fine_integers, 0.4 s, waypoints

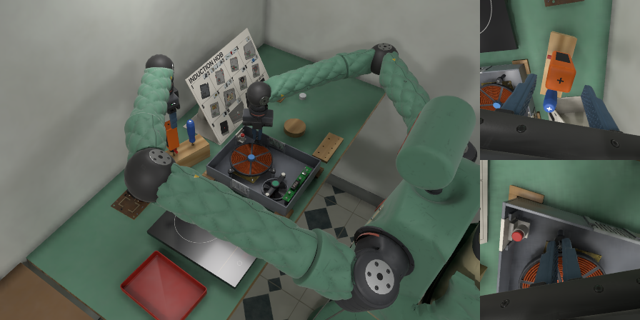R 718 -175 75, 0 0 -100, -81 -59 0, 8. L 896 98 253, 0 0 -100, 98 -21 0, 64. Base. Camera 1 787 1289, 42 -51 -75, -76 -64 0
71815,-17479,7499,-28000,14179,58,810,89607,9843,25285,-24436,-19716,30,6405,0,0,0

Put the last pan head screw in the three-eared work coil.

71620,-17392,6873,-28009,14177,56,0,89614,9858,25278,-24437,-19716,24,6405,-2,-4,-1
